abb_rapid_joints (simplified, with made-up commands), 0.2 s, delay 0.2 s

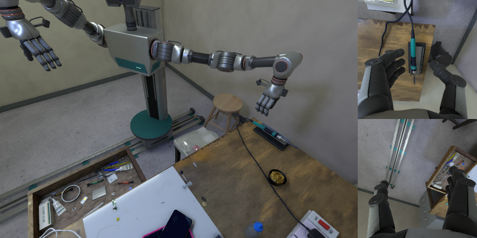R joints 130 -16 -114 28 138 -109 -47, 629 15 1156, 0 0 -100, 0 100 0, 126, tips 0 -75 145, 23 74 147, 0 74 147, -23 74 147. L joints 111 107 -73 49 -121 109 85, 160 906 906, 3 6 -100, -87 49 0, 54, tips 0 37 145, 23 -36 147, 0 -35 147, -23 -35 147. Torso joints 528. Base. Camera 934 787 1437, -65 -32 -69, -46 89 1
T_ROB_R: MoveAbsJ [129.8,-15.7,-114.3,28.0,138.4,-108.7,-46.6], v10, fine, tool0;
T_ROB_R: g_MoveTo 126.1;
T_ROB_R: Set_thumb [0.0,-75.3,145.1];
T_ROB_R: Set_index [23.0,73.6,146.7];
T_ROB_R: Set_middle [0.0,73.6,146.7];
T_ROB_R: Set_ring [-23.0,73.6,146.7];
T_ROB_L: MoveAbsJ [111.2,107.3,-72.6,49.2,-121.0,109.3,85.4], v10, fine, tool0;
T_ROB_L: g_MoveTo 53.6;
T_ROB_L: Set_thumb [0.0,36.5,144.6];
T_ROB_L: Set_index [23.0,-35.5,146.5];
T_ROB_L: Set_middle [0.0,-34.8,146.9];
T_ROB_L: Set_ring [-23.0,-35.0,147.0];
Set_torso [527.8];
Set_base [0.0,0.0,0.0];

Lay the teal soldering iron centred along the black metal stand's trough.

Stop;
